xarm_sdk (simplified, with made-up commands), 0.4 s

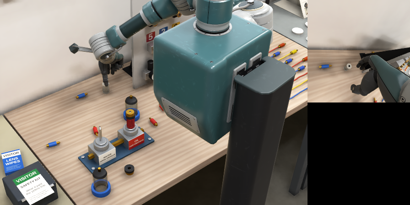R 634 -176 108, -2 0 -100, 61 -79 -1, 56, tips 15 11 124, 24 82 125, 6 82 125, -10 40 66, -22 39 59. Base. Camera -480 708 1136, 55 -55 -63, -71 -71 1
arm.set_servo_cartesian([633.6, -175.6, 108.5, -179.7, 0.9, 37.6])
arm.set_gripper_position(495)
arm.move_thumb(14.7, 11.2, 124.3)
arm.move_index(23.8, 81.7, 124.8)
arm.move_middle(6.5, 82.5, 125.1)
arm.move_ring(-9.8, 40.3, 66.2)
arm.move_little(-21.6, 39.4, 59.3)
base.move(0.0, 0.0, 0.0)

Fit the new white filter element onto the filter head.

arm.set_servo_cartesian([680.9, -197.0, 83.7, -179.9, 0.5, 37.5])
arm.set_gripper_position(492)
arm.move_thumb(14.7, 10.8, 124.3)
arm.move_index(23.7, 81.8, 124.8)
arm.move_middle(6.4, 82.5, 125.0)
arm.move_ring(-9.8, 40.4, 66.3)
arm.move_little(-21.5, 39.1, 59.3)
